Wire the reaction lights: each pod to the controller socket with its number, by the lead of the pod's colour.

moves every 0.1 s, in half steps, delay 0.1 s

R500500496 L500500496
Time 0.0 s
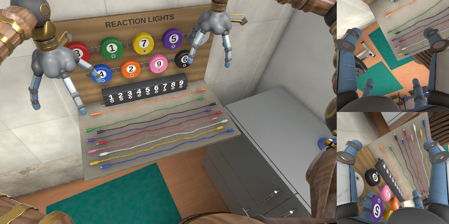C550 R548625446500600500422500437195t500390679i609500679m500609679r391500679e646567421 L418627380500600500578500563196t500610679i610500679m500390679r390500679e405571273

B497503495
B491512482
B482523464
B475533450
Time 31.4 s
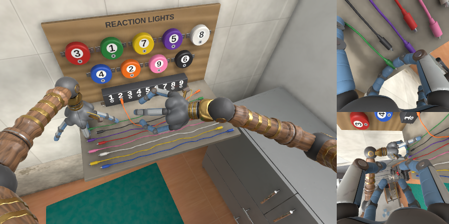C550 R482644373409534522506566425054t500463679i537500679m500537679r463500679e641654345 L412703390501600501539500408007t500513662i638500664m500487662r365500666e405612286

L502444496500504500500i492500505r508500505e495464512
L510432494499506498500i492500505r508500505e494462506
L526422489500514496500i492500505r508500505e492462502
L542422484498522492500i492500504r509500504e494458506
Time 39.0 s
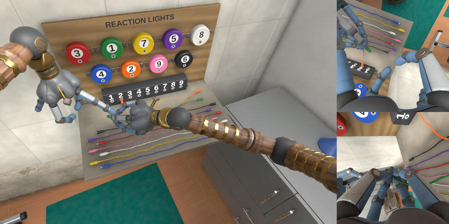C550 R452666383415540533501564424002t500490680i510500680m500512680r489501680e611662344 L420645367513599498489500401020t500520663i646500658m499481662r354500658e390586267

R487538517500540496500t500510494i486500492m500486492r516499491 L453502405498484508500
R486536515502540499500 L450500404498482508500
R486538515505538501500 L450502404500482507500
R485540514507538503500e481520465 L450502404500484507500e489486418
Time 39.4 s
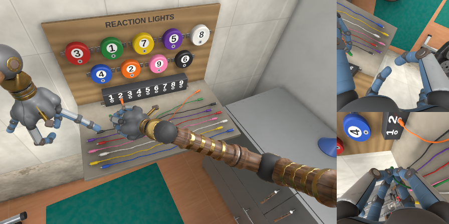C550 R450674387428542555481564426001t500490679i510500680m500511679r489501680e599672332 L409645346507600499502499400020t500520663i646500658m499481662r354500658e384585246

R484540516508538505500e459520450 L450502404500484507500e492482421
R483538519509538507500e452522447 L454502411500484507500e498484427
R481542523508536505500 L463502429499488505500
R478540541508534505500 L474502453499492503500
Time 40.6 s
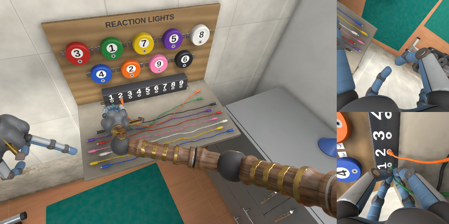C550 R439692415469532589441567455001t500490679i510500680m500511679r489501680e561662328 L396645322500600499517500401020t500520663i646500658m499481662r354500658e382584218

R498500501
hold
R497502499
hold
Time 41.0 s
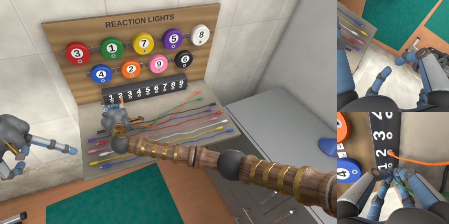C550 R439692416469533589441567455002t500490679i510500680m500511679r489501680e560661329 L396645322500600499517500401020t500520663i646500658m499481662r354500658e382584218

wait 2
R498500501
R496500505
R495500508
R494500510
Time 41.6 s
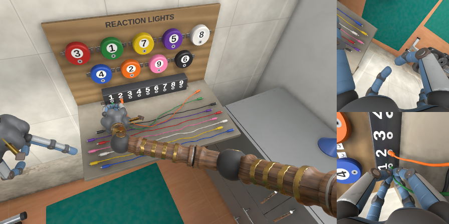C550 R439692417469533589441567455002t500490679i510500680m500511679r489501680e560661329 L396645322500600500517500401020t500520663i646500658m499481662r354500658e382584218

R494500510
R493500509
R497506507
R499510505
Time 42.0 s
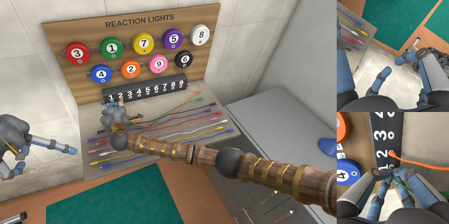C550 R438692419469533589441567455002t500490679i510500680m500511679r489501680e558659330 L396645322500600500517500401020t500520663i646500658m499481662r354500658e382584218

R499512505t500509495i488500493m500488493r514499492
R499512505i486500492m500486492r515499491
Rt500510495r516499491
R499506505
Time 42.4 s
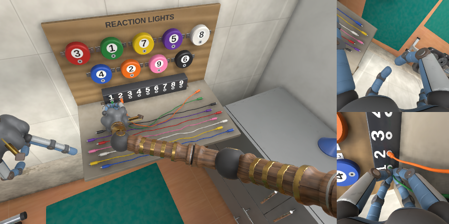C550 R438694420468533589441567455002t500490679i510500680m500511679r489501680e558659330 L396645322500600500517500401020t500520663i646500658m499481662r354500658e382584218

hold
hold
R498504508
R497504511
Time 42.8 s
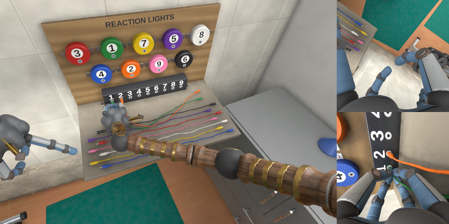C550 R438694420468533589441567455001t500491679i511501680m500512680r489501680e558659330 L397645322500600500517500401020t500520663i646500658m499481662r354500658e382584218

R496502516
R495502519
R495502519
R497504514
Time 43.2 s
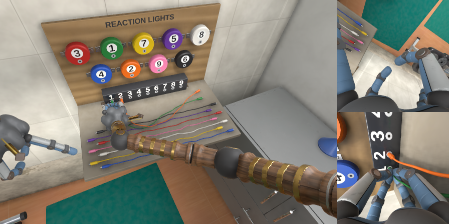C550 R438694421468533589441567455001t500491679i511501680m500512680r489502680e557658330 L397645322500600500517500401020t500520663i646500658m499481662r354500658e382584218

hold
hold
R496504509t500507496i488499493m500487493r513498493
R497502507t500498498i498499496m500497496r503498496
R499502503t500489499i509499498m500508498r491498498
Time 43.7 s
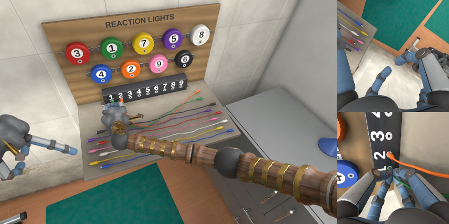C550 R438694421468533589441567455001t500491679i511501680m500512680r489502680e557658330 L397645322500600500517500401020t500520663i646500658m499481662r354500658e382584219

R499500498t500486500i512499499m500512499r487499499
Rt500487501i513500501m499512501r485498501
R499498491t500494501i508500502m500507502r491499502
R501496486i503500501m500502501r497500501
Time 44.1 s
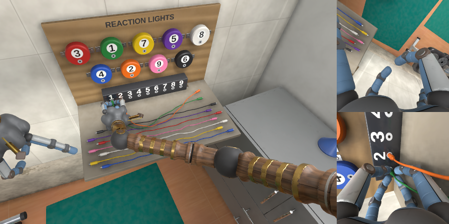C550 R438694422469533589441567455021t500479678i519500678m500520678r481500678e557658330 L396645323500600499517499401020t500520663i646500658m499481662r354500658e382584219

R503492482t500497500i503500500m500503500r497500500
R508486474500500500500t500492500i508500500m500508500r493500500
R511478463500496500500t500488500i513500500m500513500r488500500
R517470450500490500500t500490500
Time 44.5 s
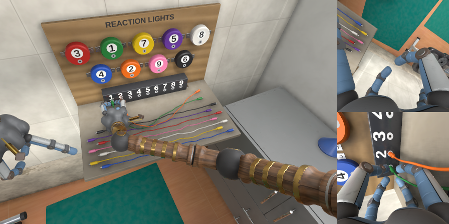C550 R439692418468533589442567454034t500473679i527500679m500527679r473500679e560661329 L396645322500600500517500401020t500520663i646500658m499481662r354500658e382584218

R523460437498486501500
R525450429500482500500r497500500e580544485
R528444425500478500500e580542482
R530442429499476498500e576538483
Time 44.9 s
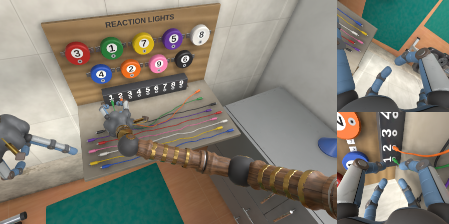C550 R444683405459534585447567448055t500463679i537500679m500537679r463500679e572669327 L397645322500600500517500401020t500520663i646500658m499481662r354500658e382584218

R532438432495476496500
R536432444488478491500
R535430453484480489500
R530442468487482489500
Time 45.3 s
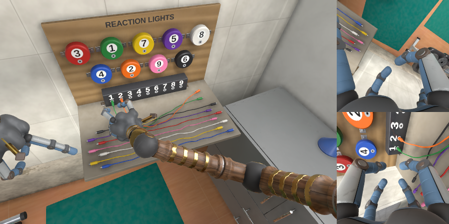C550 R451669390446539575459565436055t500463679i537500679m500537679r463500679e585674325 L397645322500600500517500401020t500520663i646500658m499481662r354500658e382584218

R520462479489486490500
R507480489
hold
hold
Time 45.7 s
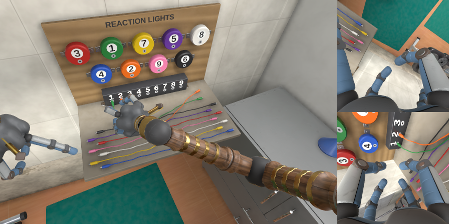C550 R456660385442548566469562428055t500463679i537500679m500537679r463500679e587672329 L397645322500600499517500401020t500520663i646500658m499481662r354500658e382584218

R499502498
hold
hold
Rt500497501i505500502m500504501r494500502
Rt500479506i521500505m500521505r478500505
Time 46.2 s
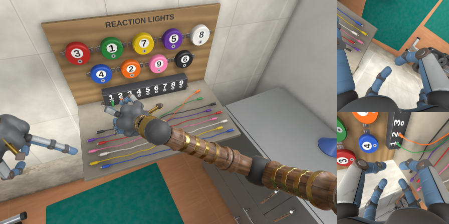C550 R456660385442548566470562428055t500463679i538500679m500537679r463500679e587672329 L397645322500600500517500401020t500520663i646500658m499481662r354500658e382584218

Rt500453506i573500499m500546505r427500500
Rt500440500i584500490m500560500r417500490
Rt500454495i575500479m500552495r423500475
Rt500472494i544500477r463500482
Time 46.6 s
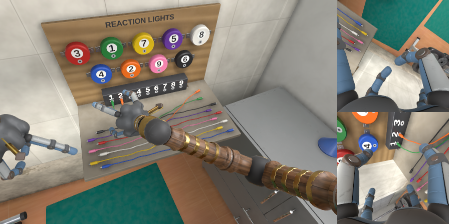C550 R456660385442548566470562428142t500417685i599500683m500579685r401500683e587672329 L396645322500600499517500401020t500520663i646500658m499481662r354500658e382584218

Rt500487496m500513496r484500490
Ri511500491r489500492
Rt500499499r491500493
Rt500501500i503500497 Lt500504503i499500501m501496503r502500501
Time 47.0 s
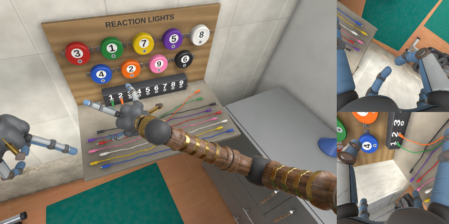C550 R456660385442548566470562428195t500389679i644500660m500610679r358500661e587672329 L396645322500600499517500401020t500520663i646500658m499481662r354500658e382584218

Rr498500498 Lt500523515i490500508m501476515r510500508
Rr498500498 Lt500555521i478500516m500451520r522500515
Lt500570514i469500518m500429514r530500518
Lt500561501i473500514m500437503r526500514
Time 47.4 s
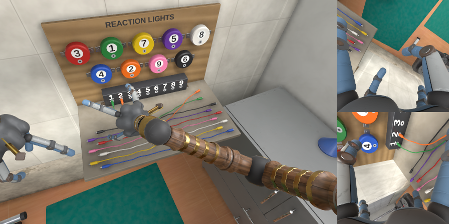C550 R456660385442548566470562428195t500390679i645500658m500610679r356500660e587672329 L396645322500600499517500401093t500559682i631500669m500447681r369500669e382584218

Lt500537495i484500507m500456496r516500507
hold
Lt500506498
Lm500497499
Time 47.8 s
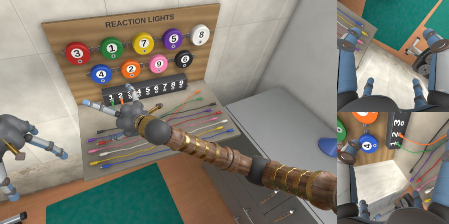C550 R456660385442548566470562428195t500390679i646500658m500610679r356500660e587672329 L396645322500600499517500401196t500609679i610500679m500392680r390500679e382584218

R506500499497500502500t500506500m500494500r498500498 L502502499502502499500t500490500i494500500m500504499r506500500
R518498503493502504500t500512500m500489500 L508502502503506498500t500487500i488500500m500510499r511500500
R541496510486504508500t500512500m500489500 L517502506505514497500t500489500i489500500m500511500r511500500
R566494517479504512500t500509500m500489500 L529502513507522496500t500493500i489500500m500511500r511500500
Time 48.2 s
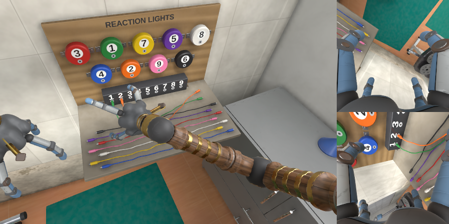C550 R458660386442549565468560426187t500396679i646500658m500603679r357500660e589673328 L397645323500600501515501401185t500600679i603500679m500396679r397500679e382584218

R583492523474506515500t500506500m500489500 L538500517509528495500t500496500i489500500m500511500r511500500
R590490526471508517500t500505500m500489500 L541500518510530494500t500496500i489500500m500511500r511500500e500508519
R591490525469508518500t500505500m500489500 L541502518512532493500t500495500i489500500m500511500r511500500e499506514
R591490525468508517500t500507500m500489500 L541504518513532495500t500493500i489500500m500511500r511500500e501514521
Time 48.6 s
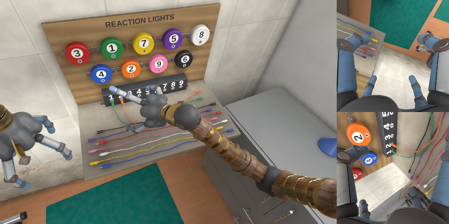C550 R478658391438554557457538418160t500408679i646500658m500588679r357500660e599678322 L407645328505600507492507401161t500592679i588500679m500412679r412500679e383587219

R591490525467508515500t500507500m500489500 L539504519512530497500t500493500i489500500m500511500r511500500e500518519
R593490526467508515500t500508500m500489500 L539502519514530496500t500492500i489500500m500511500r511500500e501512521
R593492526469510514500t500508500m500489500 L542502519513530495500t500492500i489500500m500511500r511500500
R594490525468510512500t500508500m500489500 L542502519514530496500t500491500i489500500m500512500r512500500
